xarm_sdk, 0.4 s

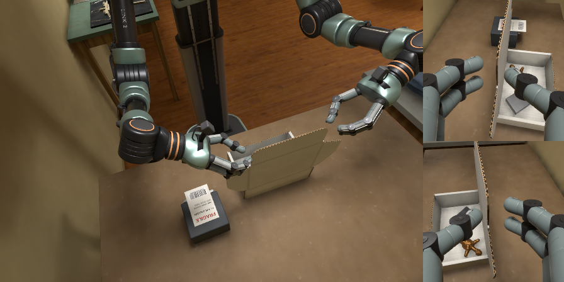R 601 -148 290, 25 83 -49, 97 -24 9, 22, tips 0 -20 146, 12 19 146, -12 19 147. L 621 105 290, 10 -86 -49, -99 -6 -8, 21, tips 0 20 145, 12 -19 146, -12 -19 146. Base. Camera 856 -278 763, -56 14 -81, 38 92 -10
right.set_servo_cartesian([600.7, -148.0, 289.6, 170.0, -60.1, 84.9])
right.set_gripper_position(148)
right.move_thumb(0.0, -20.3, 145.8)
right.move_index(11.5, 18.8, 146.3)
right.move_middle(-11.5, 18.8, 146.6)
left.set_servo_cartesian([621.0, 105.0, 289.9, -170.5, -59.9, -94.6])
left.set_gripper_position(145)
left.move_thumb(0.0, 20.0, 145.3)
left.move_index(11.5, -18.5, 146.4)
left.move_middle(-11.5, -18.5, 146.4)
base.move(0.0, 0.0, 0.0)

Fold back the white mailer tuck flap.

right.set_servo_cartesian([601.2, -120.3, 273.1, 170.0, -60.1, 84.9])
right.set_gripper_position(78)
right.move_thumb(0.0, -14.8, 145.8)
right.move_index(11.5, 15.3, 146.3)
right.move_middle(-11.5, 14.3, 146.6)
left.set_servo_cartesian([616.6, 77.2, 273.7, -170.5, -59.9, -94.6])
left.set_gripper_position(83)
left.move_thumb(0.0, 16.0, 145.3)
left.move_index(11.5, -14.0, 146.4)
left.move_middle(-11.5, -14.0, 146.4)
base.move(-0.2, -0.1, 0.0)
